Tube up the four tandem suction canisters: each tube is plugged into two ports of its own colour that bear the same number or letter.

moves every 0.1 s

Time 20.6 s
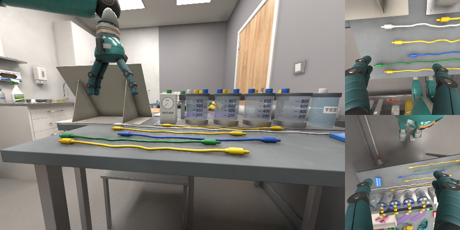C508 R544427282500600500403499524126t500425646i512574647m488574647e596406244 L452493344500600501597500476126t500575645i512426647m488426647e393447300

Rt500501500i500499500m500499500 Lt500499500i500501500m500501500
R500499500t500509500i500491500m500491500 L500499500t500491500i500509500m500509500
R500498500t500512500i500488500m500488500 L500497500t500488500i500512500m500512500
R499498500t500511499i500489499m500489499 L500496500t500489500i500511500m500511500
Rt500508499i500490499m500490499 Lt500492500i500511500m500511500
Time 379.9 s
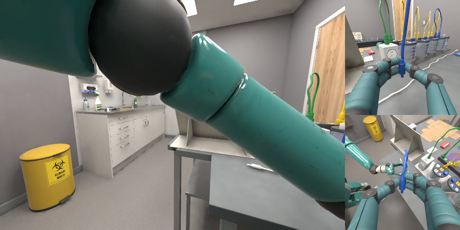C508 R624461280458571557581500559006t500488644i512511646m488512646e627449181 L602530318580503559559509420007t500512644i512488646m488487646e492487282

B515460480
B515461480
B515461480
B515461480
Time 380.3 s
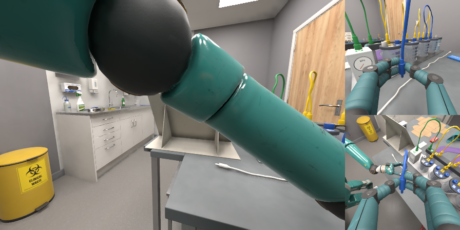C508 R624461280458571557581500559006t500488644i512511646m488512646e628449181 L602530318580503559559509420007t500512644i512488646m488487646e492487282

B515461480
B514462481
B514463482
B514464482
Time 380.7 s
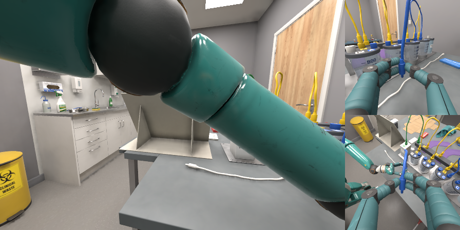C508 R624461280458571557581500559006t500488644i512511646m488512646e627449181 L602530318580503559559509420007t500512644i512488646m488487646e492487282

B514465482
B513466483
B512468484
B512469485
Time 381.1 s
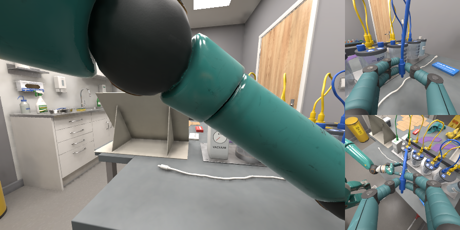C508 R624461280458571557581500559006t500488644i512511646m488512646e627449181 L602530318580503559559509420007t500512644i512488646m488487646e492487281

B511471485
B511472486
B510474487
B509476488
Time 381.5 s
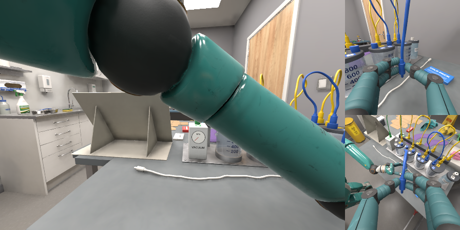C508 R624461280458571557581500559006t500488644i512511646m488512646e627449181 L602530318580503559559509420007t500512644i512488646m488487646e492487282

B509478489
B508479489
B507481490
B507483492
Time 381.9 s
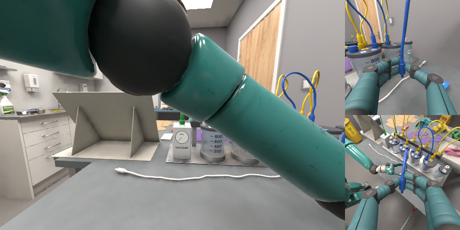C508 R624461280458571557581500559006t500488644i512511646m488512646e627449181 L602530318580503559559509420007t500512644i512488646m488487646e492487281

B506486493
B505488494
B504490495
B503492496
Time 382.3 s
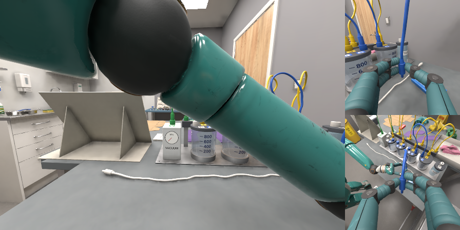C508 R624461280458571557581500559006t500488644i512511646m488512646e627449181 L602530318580503559559509420007t500512644i512488646m488487646e492487282

B502494497
B501496498
hold
hold
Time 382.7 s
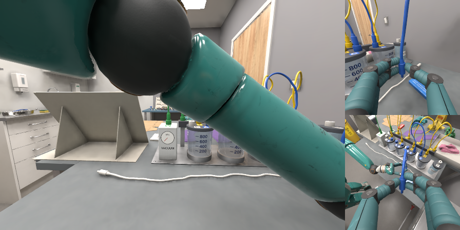C508 R624461280458571557581500559006t500488644i512511646m488512646e627449181 L602530318580503559559509420007t500512644i512488646m488487646e492487282

hold
R498501505501500501500 L498498502500499500500
R495503512503500503500 L495495505500498500500
R491506522505501505500 L490490509500497500500
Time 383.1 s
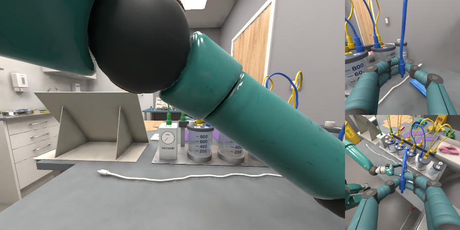C508 R623462283457569558581501559006t500488644i512511646m488512646e628449182 L601529319580503561560509421007t500512644i512488646m488487646e492486282

R487508532506501507500 L485486513499496500500
R482510542508502509500 L481482517499494500500
R479512549510503510500 L479478520499493500500
R479513552510505511500 L477477520499492499500
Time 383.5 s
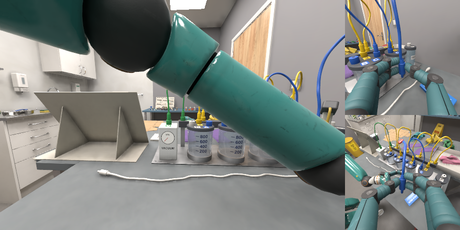C508 R616465301450555567582504557006t500488644i512511646m488512646e629450190 L593521326574504567566508426007t500512644i512488646m488487646e486479288

R478513552509506512500 L477477521499492499500
R476514551508506512500 L476480524499492500500
R475515549508507511500 L475482529500492500500
R474517546507509510500e499508529 L474485533500492500500
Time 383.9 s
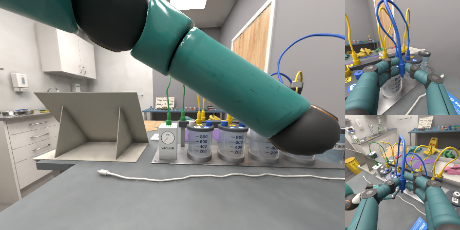C508 R605471323449538577585513551006t500488644i512511646m488512646e630453204 L582512337566504575575506434007t500512644i512488646m488487646e480471293

R473518543507510508500 L473485537500492501500
R476515534510511503500 L473486538500493501500
R481514524511511498500 L474487536500494500500
R485510515512512494500 L479490529500496500500
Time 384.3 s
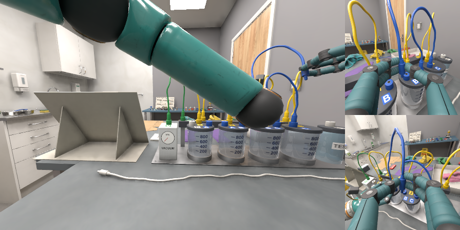C508 R596478339460524588592512539006t500488644i512511646m488512646e629457213 L570506353557505582582507442007t500512644i512488646m488487646e472467296

R487508511513512493500 L485494520501497501500
R488508509514512493500 L492501511
R490509509513512494500 L497506505500499500500
R491507509512511495500 L500508501
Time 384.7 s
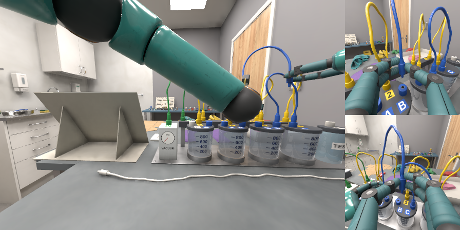C508 R591482344478509597597496522006t500488644i512511646m488512646e628458218 L565506359555505583583508445007t500512644i512488646m488487646e470467297

R493505507510509496500 L500507499
R495504505507506498500 L500505499
R497502503504504499500 L500503500
R499501501
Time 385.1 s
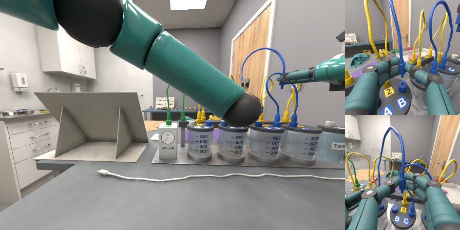C508 R589483346489499599599490511006t500488644i512511646m488512646e626461224 L565508359555505584583508445007t500512644i512488646m488487646e470468297

hold
R500500500
hold
L500501499
L500505499501500500500
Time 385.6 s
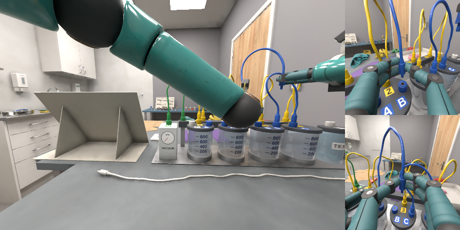C508 R588483346489499599599490511006t500488644i512511646m488512646e626461224 L565509359555505584583508445007t500512644i512488646m488487646e470469297

L500509499
L499511500501500500500
L499511500
L500510500
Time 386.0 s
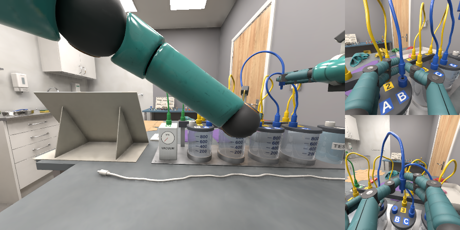C508 R588483346489499599599490511006t500488644i512511646m488512646e626461224 L565513359555504584583508445007t500512644i512488646m488487646e471472297

L500509500
L500509500
L500510499
hold
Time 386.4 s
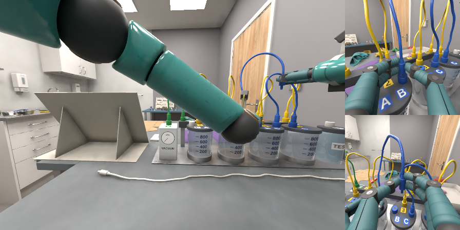C508 R588483346489499599599490511006t500488644i512511646m488512646e626461224 L565516359555503584583508445007t500512644i512488646m488487646e472475297

L500506500
L500506500499501501500
hold
hold
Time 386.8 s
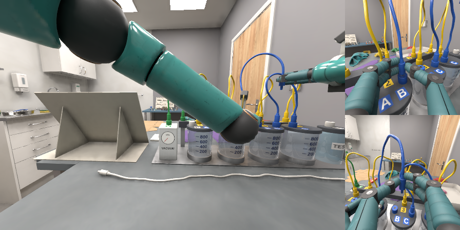C508 R588484346489499599599490511006t500488644i512511646m488512646e626461224 L565516359555503583583509445007t500512644i512488646m488487646e471475297

L500509499t500471482i500524488m500524488
L500512499t500469480i500526486m500526487
L500516500t500468479i500527486m500526486
L500520500
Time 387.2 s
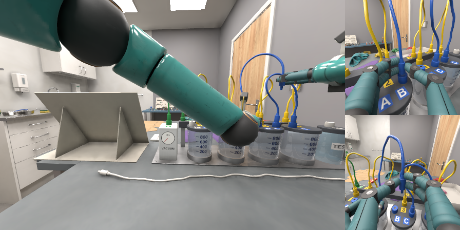C508 R588483346489499599599490511006t500488644i512511646m488512646e626461224 L565517360555502584583509445007t500511644i512487646m488487646e472476297

L500522499
L500521499
L500522499
L500521499
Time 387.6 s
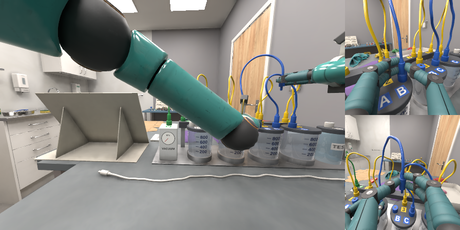C508 R588484346489499599599490511006t500488644i512511646m488512646e627461225 L566518360555500584583509446007t500511644i512487646m488487646e473478297

R501502503 L501502503500500500500
R501501503
hold
hold
